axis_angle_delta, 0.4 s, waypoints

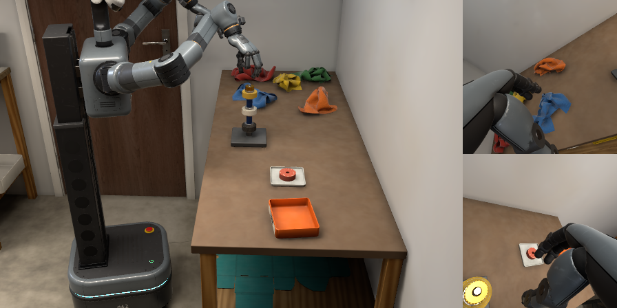R 560 -232 315, 0 0 -100, 57 -82 0, 54, tips 17 11 124, 27 81 125, 6 82 125, -13 40 67. L 461 131 351, 0 0 -100, -100 0 0, 96, tips 17 13 122, 29 -106 123, 6 -107 125, -13 -40 67. Camera 187 -1934 934, 16 86 -48, 98 -18 0

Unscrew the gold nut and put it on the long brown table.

right position: 1.6 4.7 -0.5; rotation: 0.00 0.01 -1.00 32.2; gripper: 4.8; thumb: 0.0 0.5 0.0; index: 0.0 -0.3 0.0; middle: 0.0 -0.4 0.0; ring: 0.0 0.0 0.0
left position: 0.0 0.0 0.0; rotation: 0.57 0.80 -0.17 0.2; thumb: 0.0 0.0 0.0; ring: 0.0 0.0 0.1
